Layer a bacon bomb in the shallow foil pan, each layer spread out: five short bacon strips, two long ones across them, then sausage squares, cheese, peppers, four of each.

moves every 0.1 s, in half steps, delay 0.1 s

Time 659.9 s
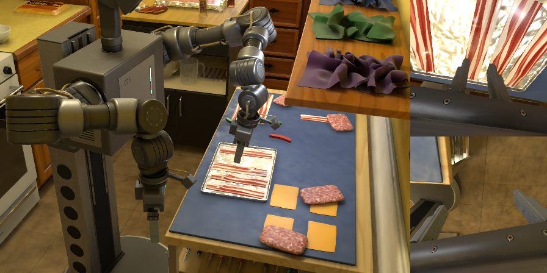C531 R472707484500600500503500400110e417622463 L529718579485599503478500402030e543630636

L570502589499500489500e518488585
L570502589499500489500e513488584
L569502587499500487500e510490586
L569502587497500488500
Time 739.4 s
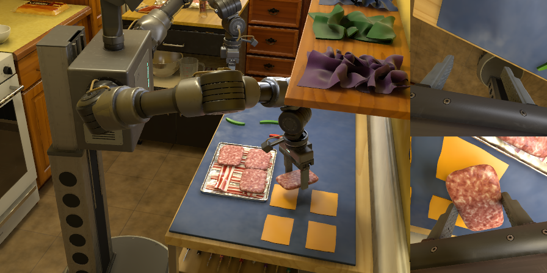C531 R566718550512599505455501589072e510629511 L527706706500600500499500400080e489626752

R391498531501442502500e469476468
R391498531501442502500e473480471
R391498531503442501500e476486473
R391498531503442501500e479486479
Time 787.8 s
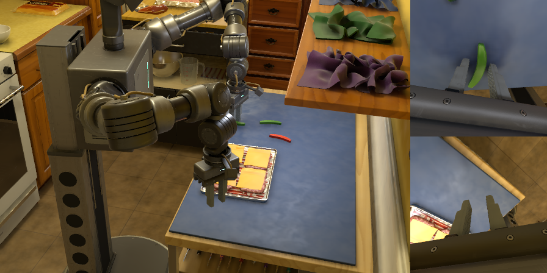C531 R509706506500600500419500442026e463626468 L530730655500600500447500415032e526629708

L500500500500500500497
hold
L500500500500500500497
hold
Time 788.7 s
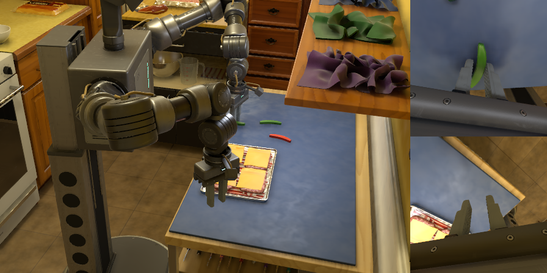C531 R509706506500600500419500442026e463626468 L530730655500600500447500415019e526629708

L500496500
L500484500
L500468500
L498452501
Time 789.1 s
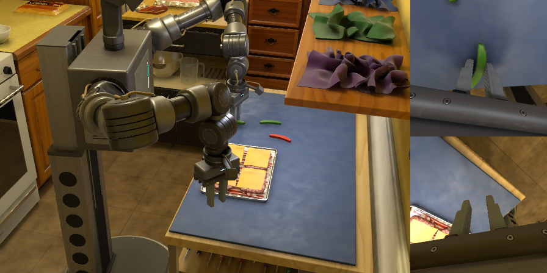C531 R509706507500600500419500442026e463626468 L530728655500600500447500415019e525629708

L498442501
L500448500
L500464500
L500480500
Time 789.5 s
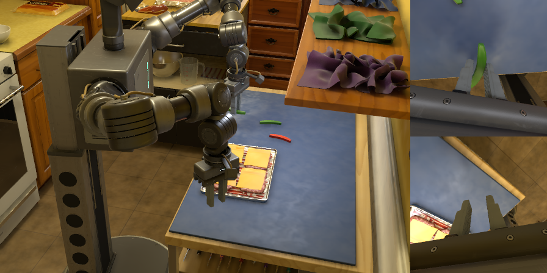C531 R509706507500600500419500442026e463626468 L529717655500600500447500415019e521622710

hold
hold
hold
L499500474500498500500
L496500444500496500500e516490444
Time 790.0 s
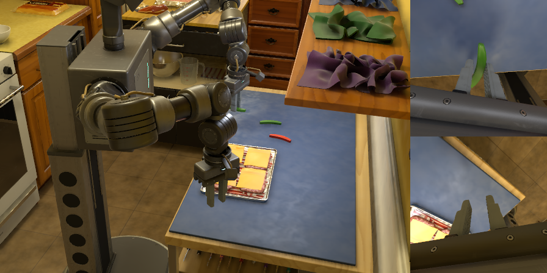C531 R509706507500600500419500442026e463626468 L529715655500600500447500415019e520620711

L491498416500490500500e519488418
L489498397500484500500e520492402
L488498389500480500500
L488498391500480500500
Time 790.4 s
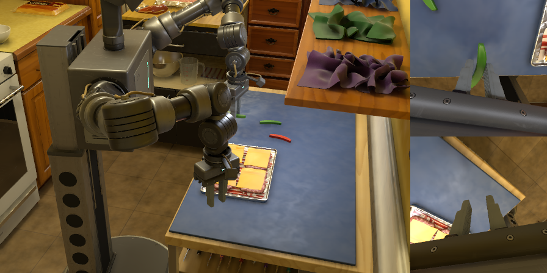C531 R509706506500600500419500442026e463626468 L528715640500600500453500412019e524618695

L489498392500480500500
L488498391498482501500
L488498389498482501500e494506397
L487500393499482498500e488506400
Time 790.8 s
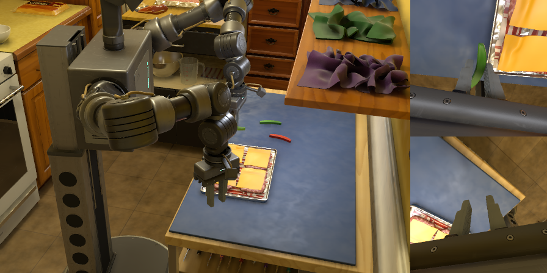C531 R509706507500600500419500442026e463626468 L526715616500600500466500406019e526619673

L490510403499484498500e488514408
L492526422500488500500
L496540453
L499546483497498499511
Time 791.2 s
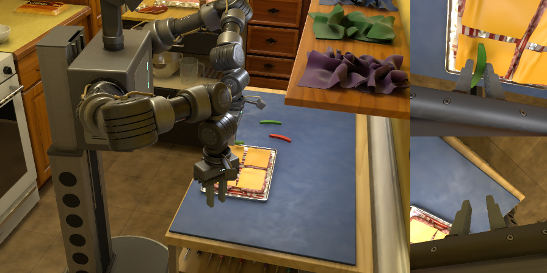C531 R509706506500600500419500442026e463626468 L524717596500600501477501403019e524622653

L499530498497500499500
hold
hold
L500500500
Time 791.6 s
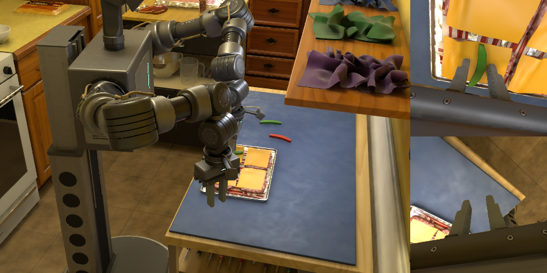C531 R509706507500600500419500442026e463626468 L524723594500600500478500402030e525627650

hold
hold
hold
hold
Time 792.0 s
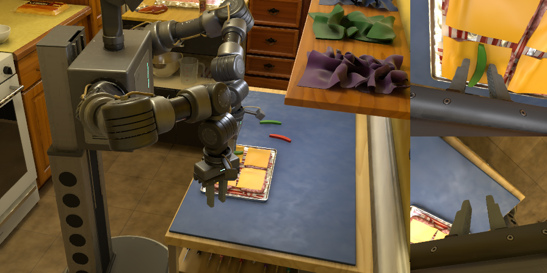C531 R509706506500600500419500442026e463626468 L524724594500600500478500402030e525627650

L500474504
L501452513
L506450537500498500500
L513466565500494500500
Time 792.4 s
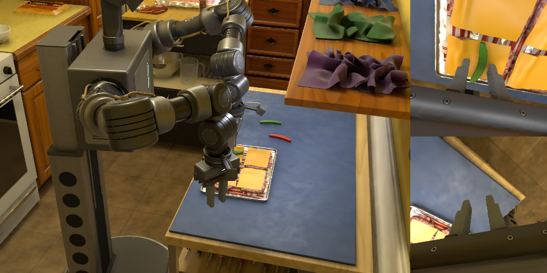C531 R509707506500600500419500442026e463626468 L524719595500600500478500402030e524624652

L520482590500488500500
L521496601500486500500e511490594
L521500605501486502500e507492599
L519500606501486502500e501494601
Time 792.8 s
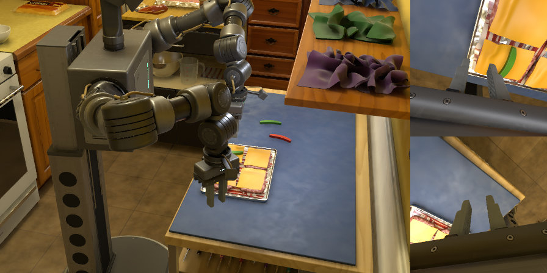C531 R509706507500600500419500442026e463626468 L527714611501600500485500401030e526620669

L521500605500486500500
L522500607502486499500
L522500607502486499500
L521502605500486500500
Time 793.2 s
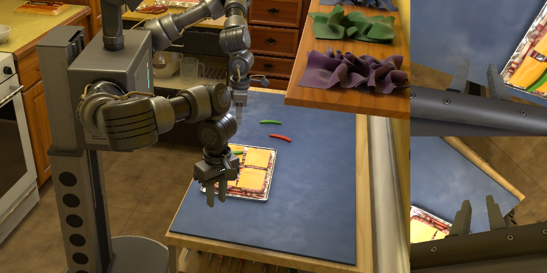C531 R509706506500600500419500442026e463626468 L531714634500600500495500400030e526620691

L521502605500484500500e475504598
L522500607501484502500
L522498604500486500500
L522500604500486500500
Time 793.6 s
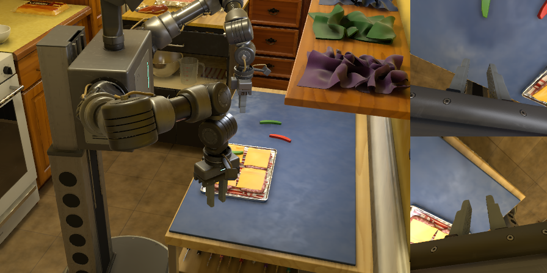C531 R509706507500600500419500442026e463626468 L536714656500600500506500400030e521621711

L521502605502486499500
L521500605502486499500e457510573
L520500603502486499500e456510567
L520500599500486500500e458514562
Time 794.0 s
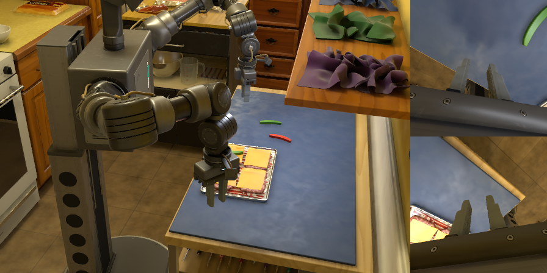C531 R509706507500600500419500442026e463626468 L540715678500600500516500401030e512624729

L516500581500490500500
L513500560
L508500532502498499500
hold
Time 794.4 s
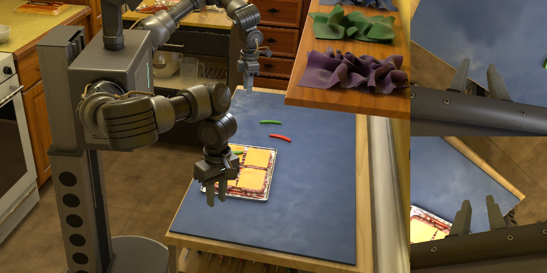C531 R509706507500600500419500442026e463626468 L544715696500600499523499403030e505627740

hold
hold
B500500499
B500500490
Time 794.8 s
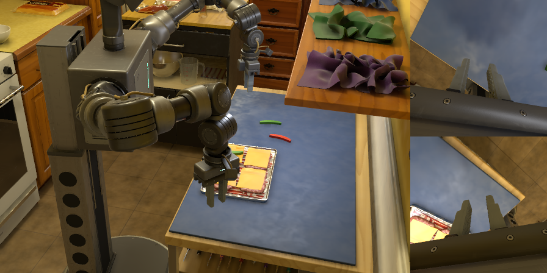C531 R509706506500600500419500442026e463626468 L544715697500600500524500403030e504628741

B500500474
R498502496 B500500456
R496502495 L500498496 B500500442
R496502495 L499498494 B500500435
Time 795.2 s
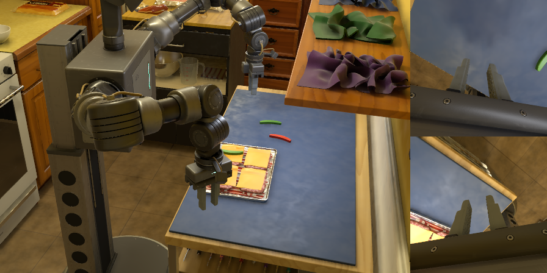C531 R501706501500600500415500448026e453626465 L549715689500600500517500401030e513628735

R497500499500502500500 B500500434
L500500500 B500500440
R501498502500500500500 B500500451
B500500467
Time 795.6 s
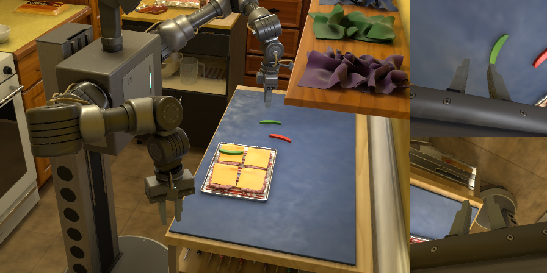C531 R478707487500600500406500465026e424626461 L560715662500600500498500400030e534627714

L500500504 B500500485
R504498503
hold
hold
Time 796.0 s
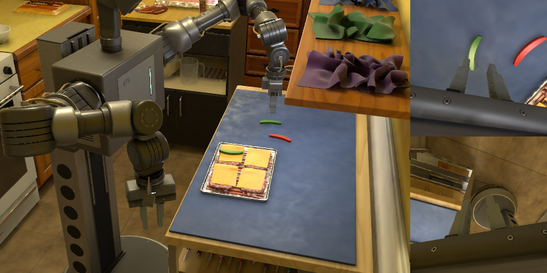C531 R470707483500600500404500471026e414626461 L563715653500600500492500400030e539627707

L500500500
hold
hold
hold
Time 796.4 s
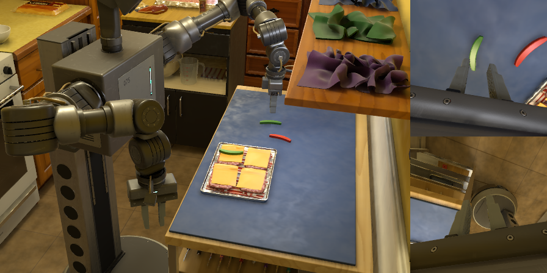C531 R470706484500600500404500471026e415626461 L563715654500600500492500400030e539628708

L500518504
L499538507500498500500
L497552508
L499556507500498500500
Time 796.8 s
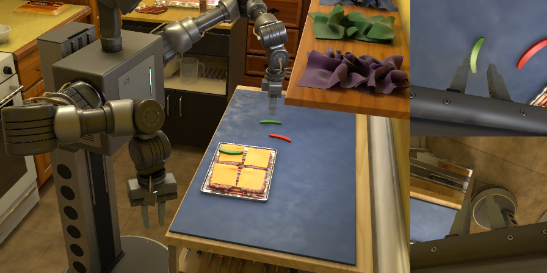C531 R470706484500600500404500471026e415626461 L563718655500600500493500400030e540630708

L499550503
L498540501
L500522500
hold
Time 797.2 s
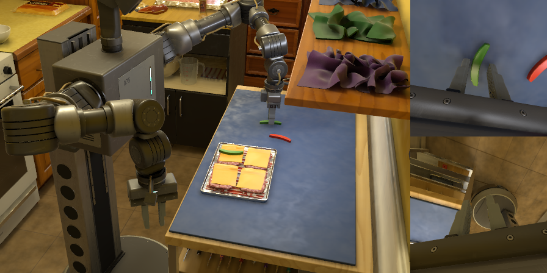C531 R471706484500600500404500471026e415626461 L563729655500600500494500400030e542636708

L500500500
L498500501500500500497
hold
hold
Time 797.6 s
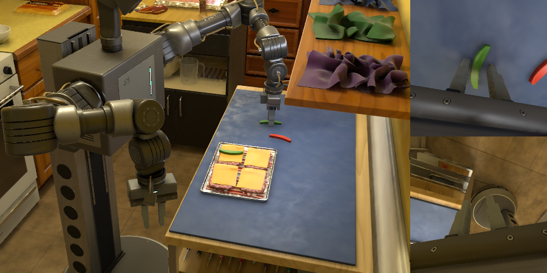C531 R471706484500600500404500471026e415626461 L563730656500600500494500400030e542637708

hold
L500498500500500500497
hold
L500500500500500500497
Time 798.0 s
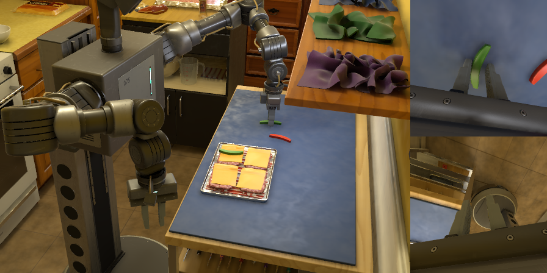C531 R471706484500600500404500471026e415626461 L563730656500600500494500400024e542637708

hold
L500500500500500500497
hold
L500496500
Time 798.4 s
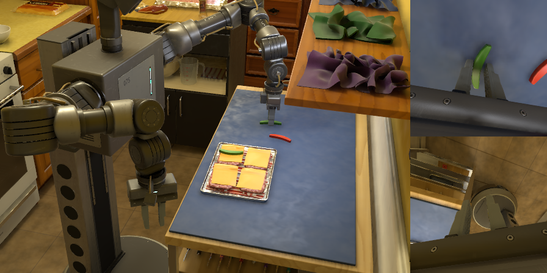C531 R471706484500600500404500471026e415626461 L563730656500600500494500400020e542637708

L500484500500500500497
L500468500
L500452500e487468501
L499444498
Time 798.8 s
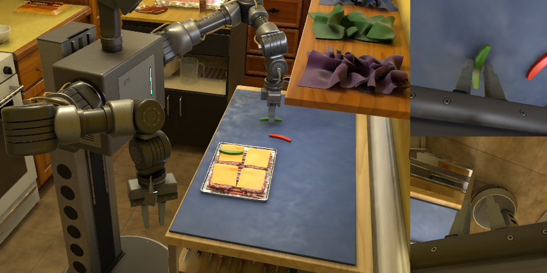C531 R471706484500600500404500471026e415626461 L563725656500600500494500400019e542635709

L499450498
L500462500
L501480502
hold
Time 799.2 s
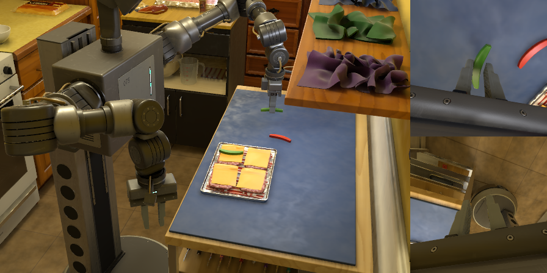C531 R470706484500600500404500471026e415626461 L563716655500600500494500400019e539629709

hold
hold
L492500473
L484498443500502500500
L477498414500504500500
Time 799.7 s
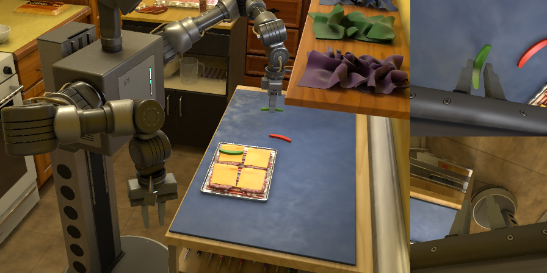C531 R471706484500600500404500471026e415626461 L562716654500600500494500400019e539628708

L474498397500504500500e526482410
L470498390500506500500e522480401
L471498392500506500500e519486398
L471498392500506500500e514492398
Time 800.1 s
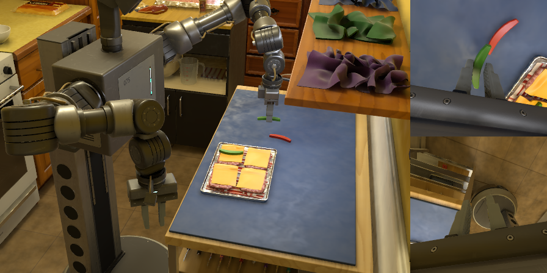C531 R471706484500600500404500471026e415626461 L557715634500600500491500400019e545625690

L471498392e509494396
L470500390498506501500e503496397
L470498390498506501500e498498397
L471498392500506500500e493502395
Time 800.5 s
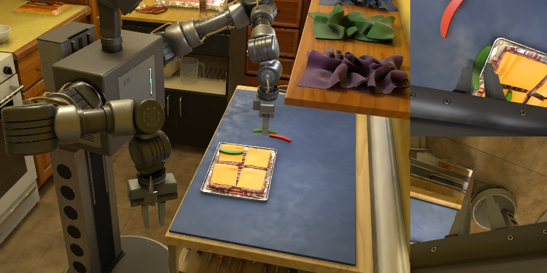C531 R471706484500600500404500471026e415626461 L551715611500600500487500401019e547623668

L470498390500506500500e486502394
L471500392500506500500e478502397
L470498390497506499500e472502398
L470498390497506499500
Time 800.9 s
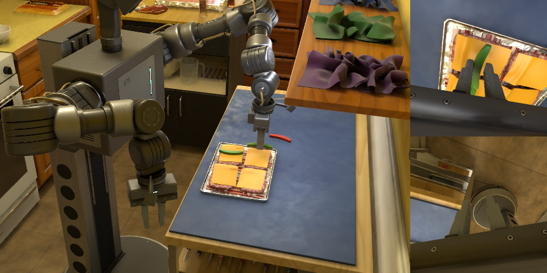C531 R471706484500600500404500471026e415626461 L545715588500600501482501402019e544624645

L473500396500504500500
L475512405500504500500
L478526420
L489540452
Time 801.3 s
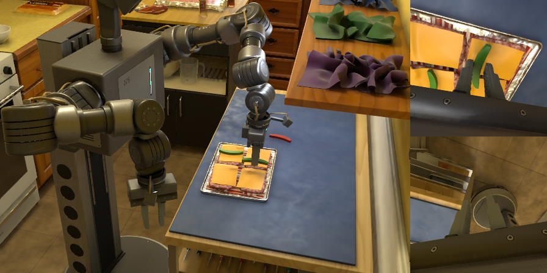C531 R470706484500600500404500471026e415626461 L539716565500600501479501402019e536626624

L495546480500502500511
L501530497
L501510502497500499500
hold
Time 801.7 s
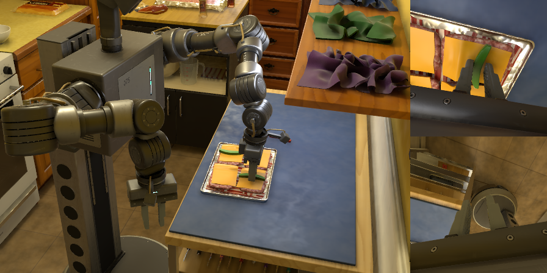C531 R471706484500600500404500471026e415626461 L538724559500600501478501403020e534632617

hold
L500500500
hold
hold
hold
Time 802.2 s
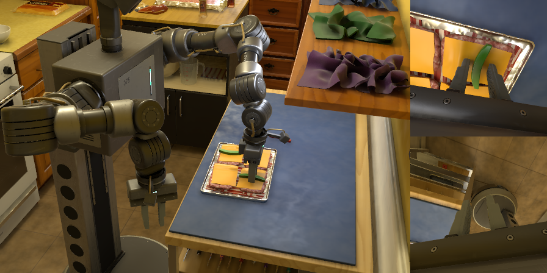C531 R471706484500600500404500471026e415626461 L538724559500600500478500402030e535632617

L502474504500500500540
L507450510500500500540
L523450531499500498540
L541468554500500496540
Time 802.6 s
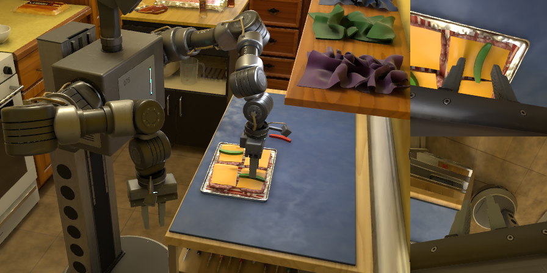C531 R471706484500600500404500471026e415626461 L539717560500600500478500402051e534629619

L559486574499498494532e527478567
L566500584498498492500e529482577
L568504589498498490500
L568504588498500490500
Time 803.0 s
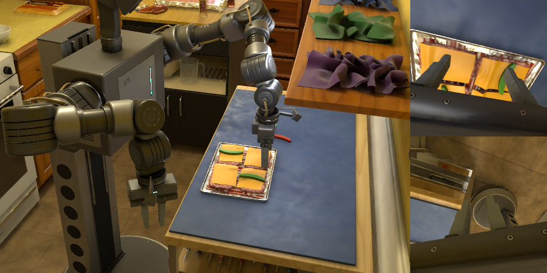C531 R471706484500600500404500471026e415626461 L551715576506600499479500402090e539624632

L568502588499500489500
L568502588500498491500
L569504587499498489500
L569504587498498490500
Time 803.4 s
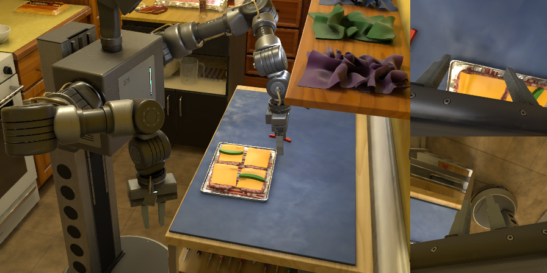C531 R471706484500600500404500471026e415626461 L565715594513599498480500402090e545624650

L568504588498500490500e508498578
L565504587498500490500
L567502586499498489500
L568502583499498489500e506520574
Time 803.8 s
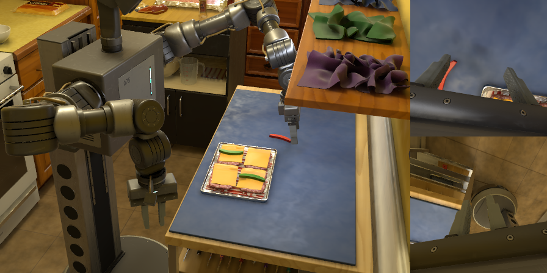C531 R471706484500600500404500471026e415626461 L579716612520598496480500402090e547624667

L569504585499498489500e505528577
L568506588498498490500
L568502588498498490500
L568502588498500490500e497530570
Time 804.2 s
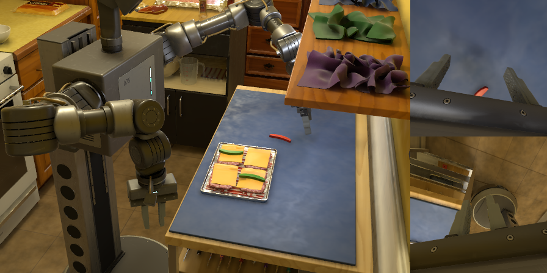C531 R471706484500600500404500471026e415626461 L594717630527596495481500402090e548629682

L567502586499500489500e497534563
L568504588499498489500e492528559
L569504585498498490500
L569504585498498490500e492530548
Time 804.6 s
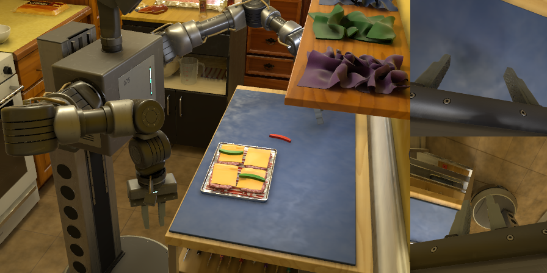C531 R471706484500600500404500471026e415626461 L608718649533594494482501402090e547635696

L567504586499498489500e492532544
L567502586499500487500e493526537
L567502586497500488500e492518530
L568502588498498490500
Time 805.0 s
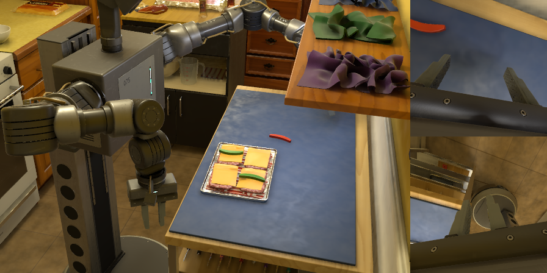C531 R471706484500600500404500471026e415626461 L622719667540591493482500402090e545640705

L568502583498498490500
L564504580499500489500e505534506
L554504568498500492500
L539502550
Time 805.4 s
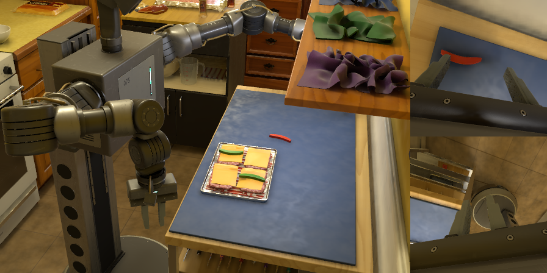C531 R471706484500600500404500471026e415626461 L635719685546588492483500401090e545645707

L521498526
L507498506501500497500
hold
hold
